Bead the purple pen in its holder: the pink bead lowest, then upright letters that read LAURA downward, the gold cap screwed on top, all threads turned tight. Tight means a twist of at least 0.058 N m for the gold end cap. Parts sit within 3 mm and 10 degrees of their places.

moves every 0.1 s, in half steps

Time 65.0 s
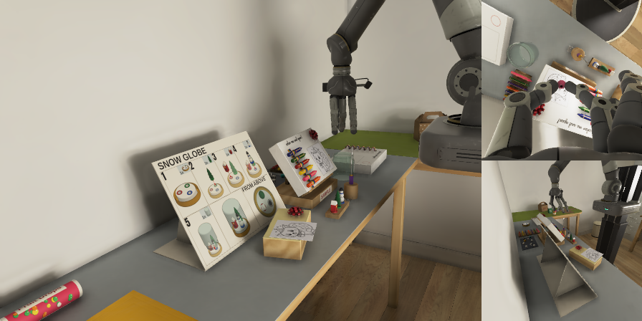C516 R589569587500600500485500401011t500481676i530608669m500516678r470608669e626437520

R504498483
R509498467
R514498449
R519500440
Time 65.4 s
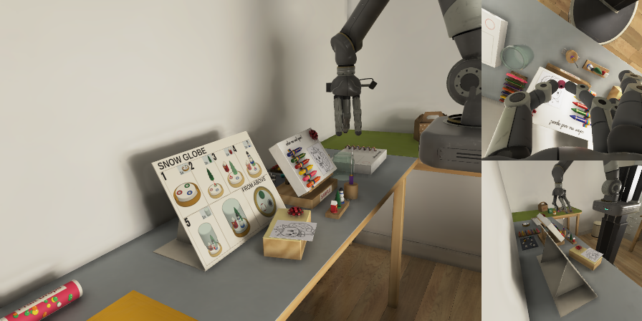C516 R592568579500600500485500401011t500481676i530608669m500516678r470608669e629435516

R519510440
R516520447
R508530469
R501532491
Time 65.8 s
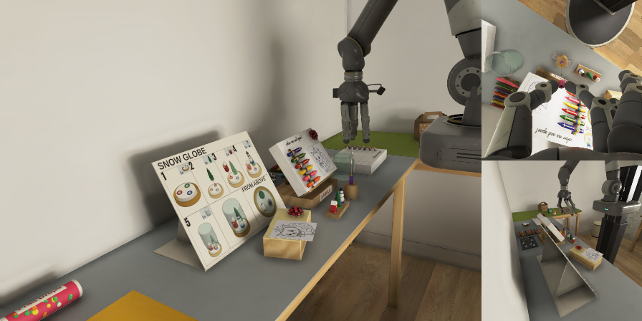C516 R594573570500600500485500401011t500481676i530608669m500516678r470608669e632433511

R500522500
hold
hold
hold
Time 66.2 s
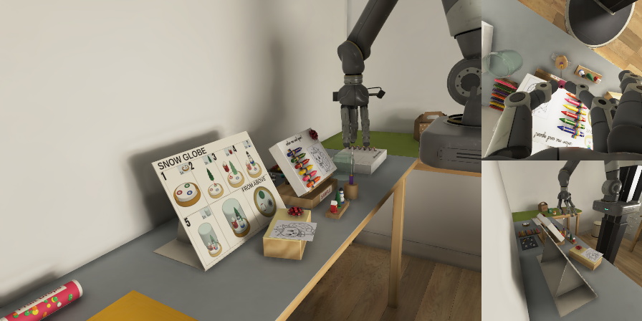C516 R594575570500600500485500401011t500481676i530608669m500516678r470608669e630434513

hold
R499504502
R500508500
R500510500
